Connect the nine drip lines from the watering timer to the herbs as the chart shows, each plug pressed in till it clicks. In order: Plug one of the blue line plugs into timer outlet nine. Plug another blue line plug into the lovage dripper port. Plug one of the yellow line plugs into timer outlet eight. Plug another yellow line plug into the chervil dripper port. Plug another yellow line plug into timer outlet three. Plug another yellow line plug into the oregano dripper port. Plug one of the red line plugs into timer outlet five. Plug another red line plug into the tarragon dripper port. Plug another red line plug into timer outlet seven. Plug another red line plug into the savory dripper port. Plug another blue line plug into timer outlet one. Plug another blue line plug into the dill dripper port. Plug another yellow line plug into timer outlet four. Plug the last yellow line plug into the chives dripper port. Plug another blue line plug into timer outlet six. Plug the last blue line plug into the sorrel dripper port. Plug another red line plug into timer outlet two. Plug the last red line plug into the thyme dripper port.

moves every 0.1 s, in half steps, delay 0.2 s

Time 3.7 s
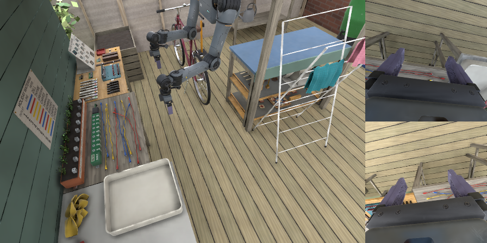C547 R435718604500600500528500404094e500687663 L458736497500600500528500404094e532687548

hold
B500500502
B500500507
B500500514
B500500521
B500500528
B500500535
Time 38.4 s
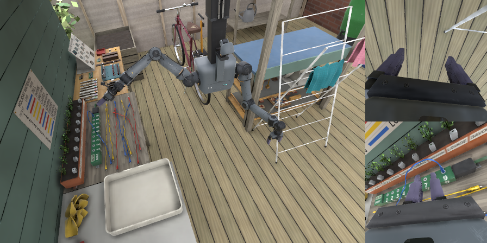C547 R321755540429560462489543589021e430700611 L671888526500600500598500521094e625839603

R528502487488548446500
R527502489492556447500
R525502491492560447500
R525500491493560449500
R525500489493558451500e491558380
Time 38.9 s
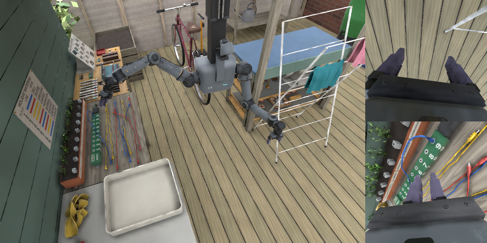C547 R328755536456587479553544572021e427704590 L671888526500600500598500521094e625839603

R524500486493554455500e484572406
R523500490494548457500e472586439
R519500494497536468500
R512500499498524478500
R506500501
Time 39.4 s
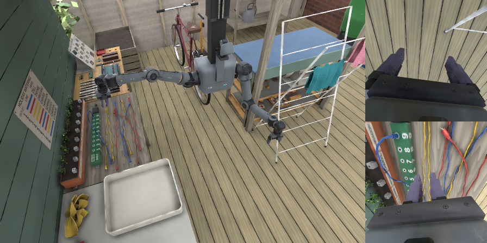C547 R335754533487598488592517534021e422723568 L671888525500600500598500521094e625839603

R502502500500502496500
hold
R500502500500500500500
hold
hold
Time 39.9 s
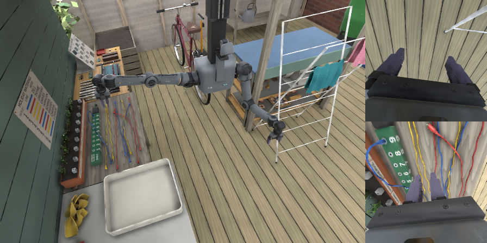C547 R336754533491599488595512529021e420726568 L671888525500600500598500521094e625839603

hold
B504500500
B513501500
B523502499
B532503499
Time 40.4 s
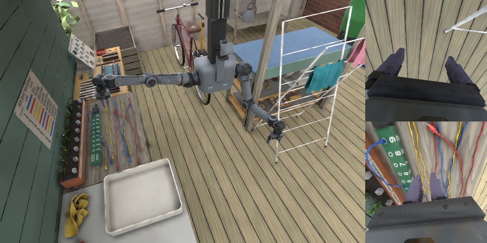C547 R336754532491599488595512530021e421726566 L671888525500600500598500521094e626839601

B541503499
R500500496 B549503499
B555504498
B560505498
B563505499
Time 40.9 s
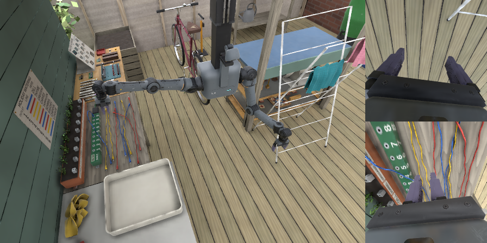C547 R343754507491599488595512529021e427726544 L679888497500600500598500521094e633839578

B566505499
B567505498
B566505498
B564505498
B560505499
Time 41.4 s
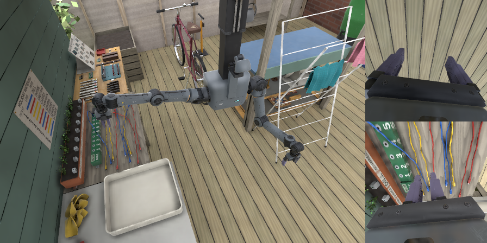C547 R353754472491599488595512528021e437726510 L689888460500600500598500520094e643839542

R500500502 B556505499
B550504499
B543504499
B535503499
B526502499
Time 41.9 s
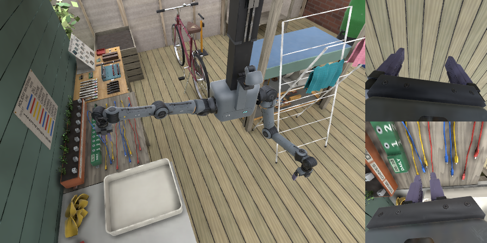C547 R360754447491599488595512528021e445727482 L696887434500600500598500520094e651839513

B516501499
hold
hold
hold
hold
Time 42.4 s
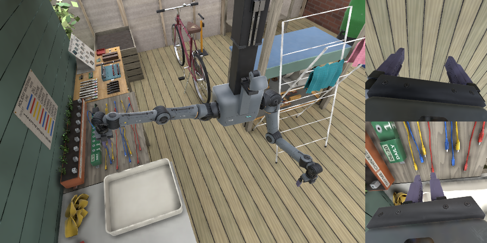C547 R362754441491599488595512528021e447727474 L697888427500600500598500519094e653839506

hold
hold
hold
hold
R494520499e502494502
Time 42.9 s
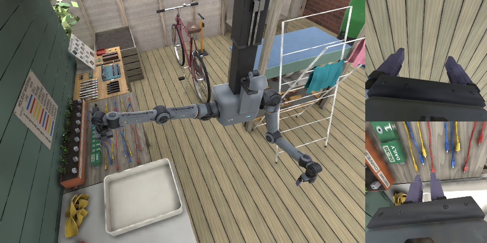C547 R362754441491599488595512528021e447727475 L697888427500600500598500519094e653839506

R491542493e502492504
R485568488
R479584488
R483576490
R489550493
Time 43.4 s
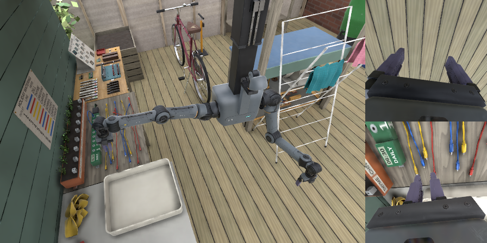C547 R358771439491599488595512528021e446729475 L697888427500600500598500519094e653839506

R492524495
hold
hold
hold
R501508494500498500500
R502520484500496500500
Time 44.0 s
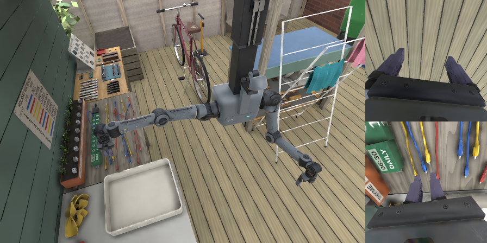C547 R357775438491599488595512528021e445732474 L697888427500600500598500519094e653839506

R503536472500494502500
R502548460500490502500
R502554458498490502500
R502554464498492502500
R499544474500494502500
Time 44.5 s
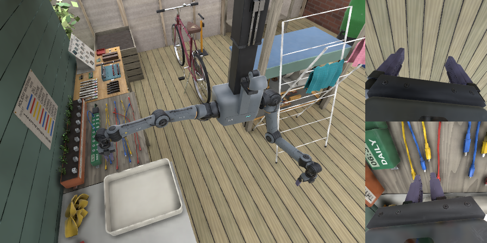C547 R358786430491599487593513534021e445735472 L697888427500600500598500519094e653839506

R498534484500496500500
R499520492
R498512498
R498506498
R500502500500500498500
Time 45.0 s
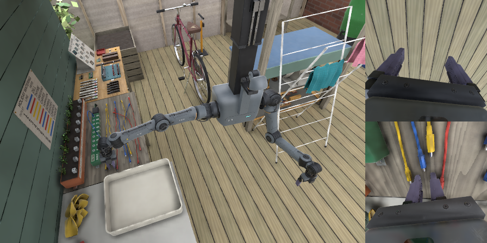C547 R358794425491599487592514537021e445740470 L697888427500600500598500519094e653839506

R499500506
R495500512500500498500
R490500521
R486500533
R484500535
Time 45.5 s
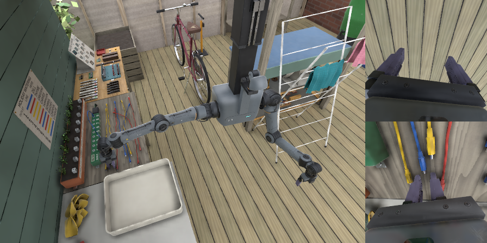C547 R357794428492599487592512537021e443744471 L697888427500600500598500519094e653839506

R484502535
R487502531
R491504523
R495506513
hold
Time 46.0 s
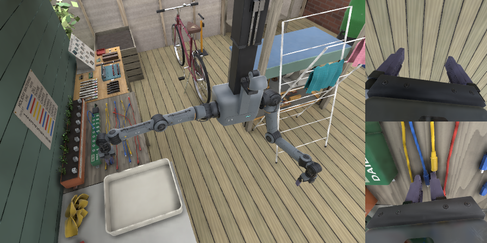C547 R353794436493599487592512537021e441745475 L697888427500600500598500519094e653839506

hold
R497506506
R497506506502500500479
hold
hold
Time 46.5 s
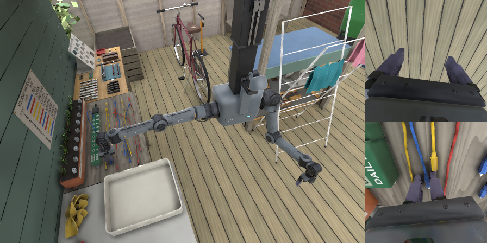C547 R353794436493599487592512537021e441746475 L697888427500600500598500519094e653839506

hold
hold
hold
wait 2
R502496504
R501486506500500502500
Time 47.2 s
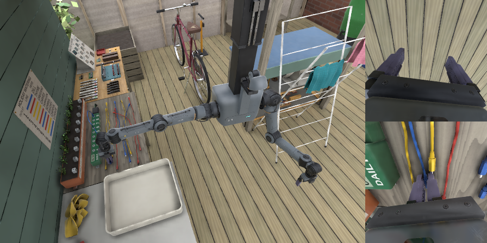C547 R353794437493599487592512537011e441746475 L697888427500600500598500519094e653839506

R499464506501496506500
R493448509503488512500
R481438512505478525500
R466434518510466537500
R455430523513458548500
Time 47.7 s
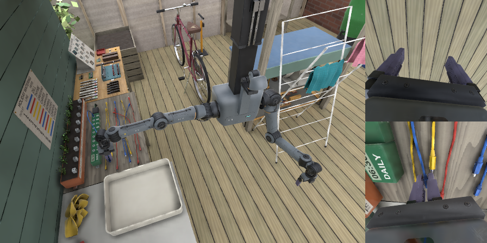C547 R351786439486598487588518543011e443736475 L697888427500600500598500519094e653839506

R449430527516452556500
R447428527518450560500
R447426525520452560500
R447424523526458559500
R447424523532462560500
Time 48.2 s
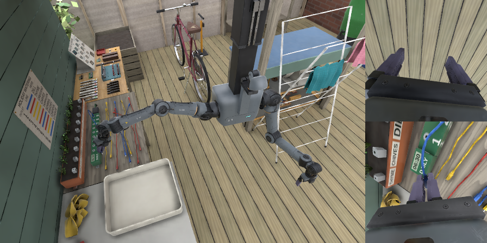C547 R337765446443580484540544580011e448715490 L697888427500600500598500519094e653839506

R447424523538466560500
R449424523540470561500
R452426517540474559500
R453434507536476554500
R455452485528482541500
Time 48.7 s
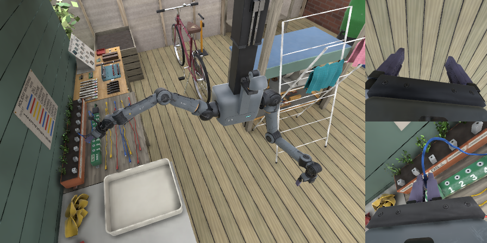C547 R323744452412544483491519598011e453706496 L697888427500600500598500519094e653839506

R459470468519488528500
R470484463510494517500
R481496468
R492502483
hold
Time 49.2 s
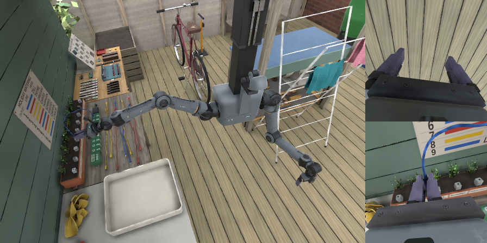C547 R313736445405525480479500598011e449714489 L697888427500600500598500519094e653839506

R500500500
hold
hold
B497500500
B489499500
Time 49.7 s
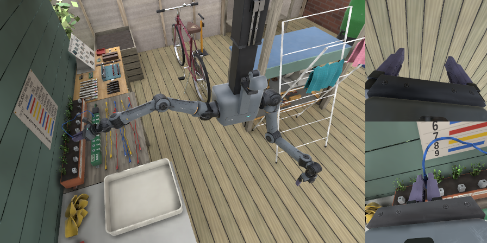C547 R313736445405525480479500598011e449715488 L697888427500600500598500519094e653839506

B479498500
B470497500
B461497500
R497500506500498500500 B453496501
B447495501
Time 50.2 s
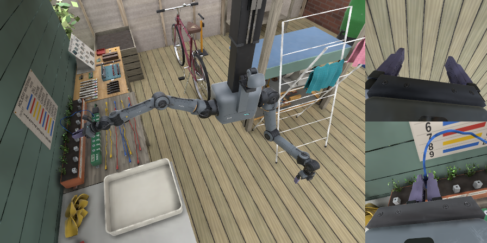C547 R309736457405525480479500598011e445715501 L694888439500600500598500519094e649839518

B442495500
B438495500
B434494501
B433494501
B434494500
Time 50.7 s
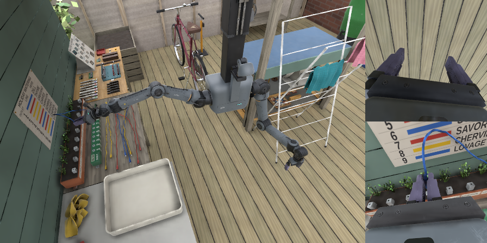C547 R301736485406525479478500598011e436715533 L686888468500600500598500520094e640839550

B435494500
B438495501
B442495501
R502500498 B448496500
B454496500
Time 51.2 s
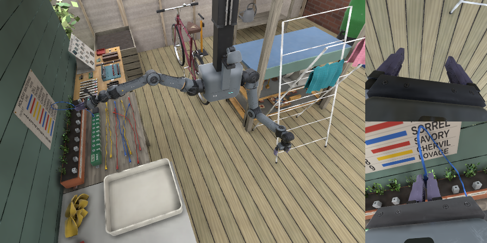C547 R291736519406525478478500597011e426715566 L676888503500600500598500520094e630839584

B462497500
B471497500
B482498500
hold
hold
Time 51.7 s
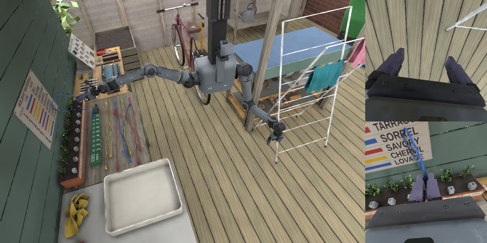C547 R285736540406525478478500597011e421714585 L669888525500600500598500520094e625839603

hold
hold
hold
hold
hold
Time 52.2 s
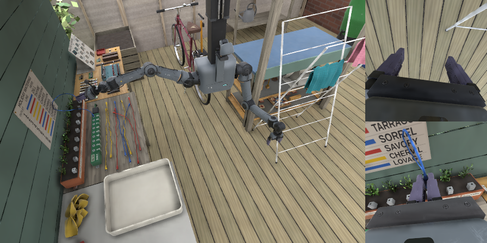C547 R285736540406525478478500597011e421714584 L670888524500600500598500520094e625839602

hold
hold
hold
hold
R491510513500500504500
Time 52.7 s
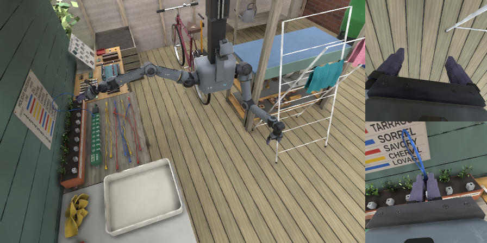C547 R285736540406525478478500597011e421714585 L670888524500600500598500520094e625839603

R479524526499500508500
R461546546497500512500
R447558563496502516500
R442566558496502516500
R443562542497500514500
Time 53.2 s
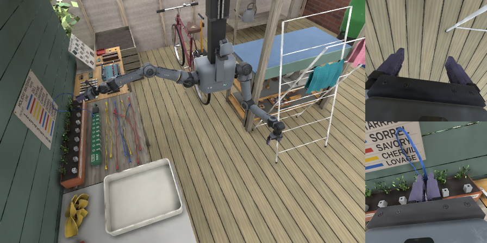C547 R277745550404517479478500598011e415723589 L670888524500600500598500520094e625839603

R458552520497500510500
R472540503
R486528501
R496518500
hold
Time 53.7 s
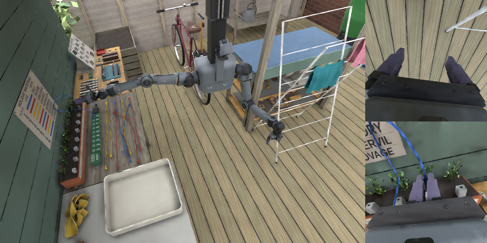C547 R267759555403509479478500598011e408746588 L670888524500600500598500520094e625839603

hold
hold
R500500500
hold
R500506500
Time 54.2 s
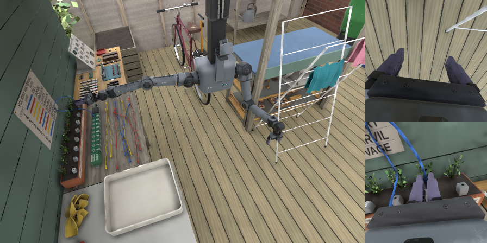C547 R267759555403509479479501598011e408747588 L670888524500600500598500520094e625839603

R502510500
R502510500
R500506500
R502514500
R504522502
R506530503
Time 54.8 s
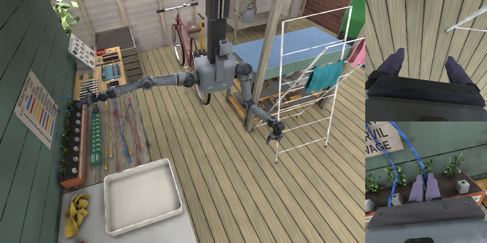C547 R267761555403509479479501598011e408746588 L670888524500600500598500520094e625839603

R508538503
R508540503
R508542503
R508536503
hold
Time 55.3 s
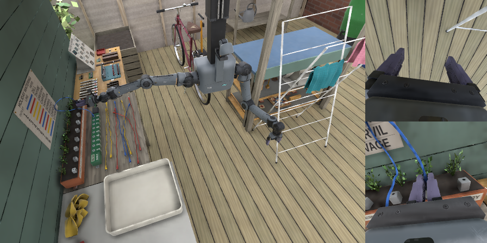C547 R267763555403506478478501598011e408745589 L669888524500600500598500520094e625839603

hold
R504520502502500496500
R500506502500498498510
R500504502
hold
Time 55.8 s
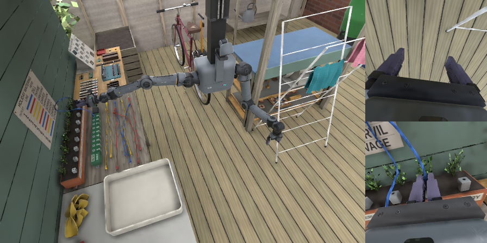C547 R267763555403506477477501597011e408747588 L670888524500600500598500520094e625839603

hold
R500500500500502500500
hold
R502500500
R508496503
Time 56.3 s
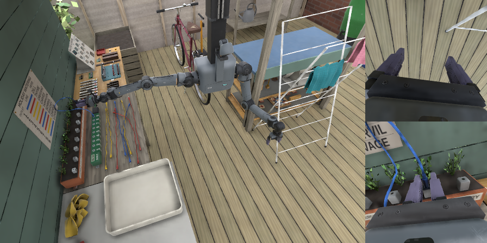C547 R267763555403506478478501598021e408748588 L670888524500600500598500520094e625839603

R516490504
R533474508
R549460511502498498500
R557450512511496495500
R559454512523492488500
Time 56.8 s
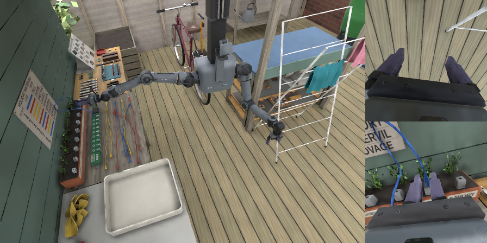C547 R276757557403507477477500597021e412729592 L670888524500600500598500520094e625839603

R553470510540488480500
R547492509553484473500
R544506507562482468500
R541512510566480465500
R541514510566478465500
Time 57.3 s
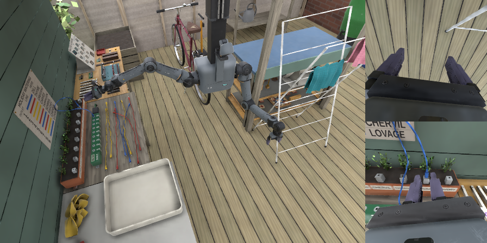C547 R290753560411539475461464584021e424708591 L670888524500600500598500520094e625839603

R541514512566476467500
R543524513562470464500
R545532511554464462500
R545540511546458461500
R545548511543452458500
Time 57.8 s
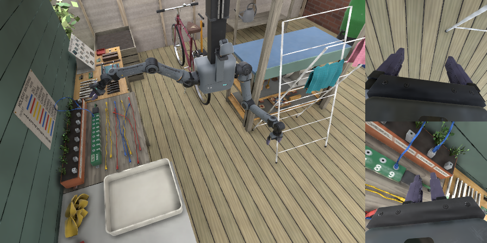C547 R300758563433573486430444544021e426708584 L670888524500600500598500520094e625839603

R547550511541448456500
R547550511539448456500
R543546511534452459500
R539542510530458463500
R529530507523470472500
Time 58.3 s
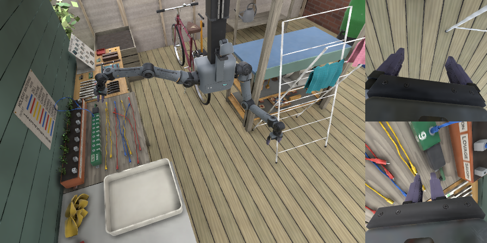C547 R314771566475597500405475481021e415724588 L669888524500600500598500520094e625839603

R520520504514482483500
R510510501505492492500
hold
hold
R498500500500500500500
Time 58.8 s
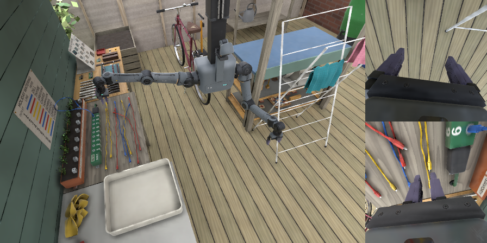C547 R318775567485599506406488468021e411734588 L670888524500600500598500520094e625839603

hold
R500506504500498498500
R501514510502496498500
R499528524504494496500
R498542538505492492500
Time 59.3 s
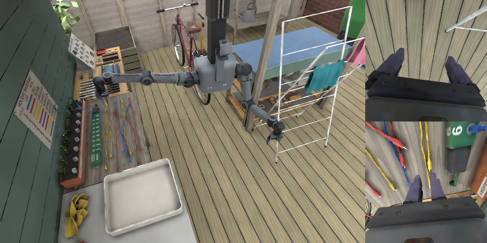C547 R318777569486599507407489466021e410736588 L670888524500600500598500520094e625839603

R497556544505490490500
R497558544505488490500
R498552534505490492500
R498542522
R499528512
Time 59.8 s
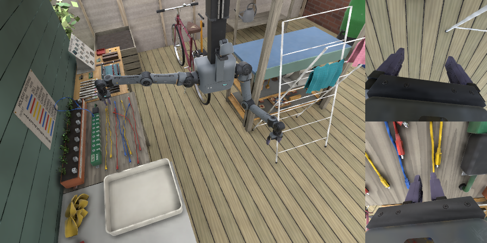C547 R317791580493599510410498457021e408741592 L670888524500600500598500520094e625839603

R500516504500500500500
R494506499500498502500
R488504495498500504500
R481500490495500510500
R471498487492500515500
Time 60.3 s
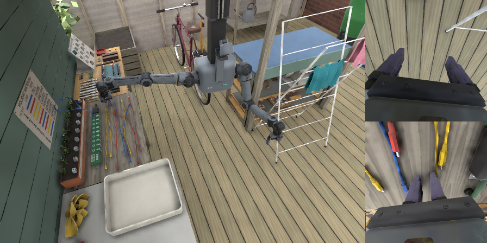C547 R315795580491599509410495457021e408743592 L670888524500600500598500520094e625839603

R467498486492500517500
R473498487495500513500
R487498489497500508500
R497500490500500502500
R506502485500500498500
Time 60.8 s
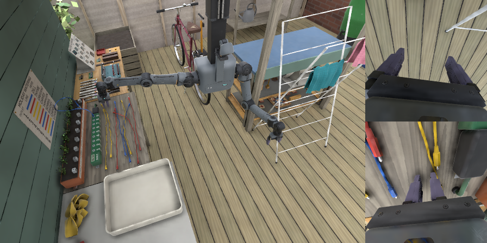C547 R309794577480598504411484457021e408743592 L670888524500600500598500520094e625839603

R513502475503500494500
R517502470503500494500e500506482
R520502466502500496500e502490480
R518502466502500496500e504494482
R515504473500500496500e503494486
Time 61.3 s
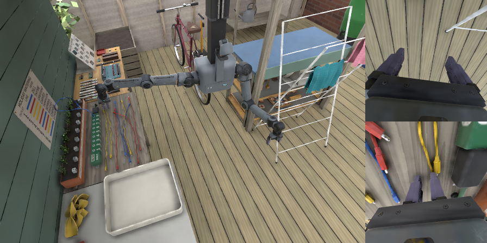C547 R313794570483598506411488457021e408745589 L670888524500600500598500520094e625839603

R510506483e503490490
R505506490e503492492
R505506494500500498500e503496494
hold
hold
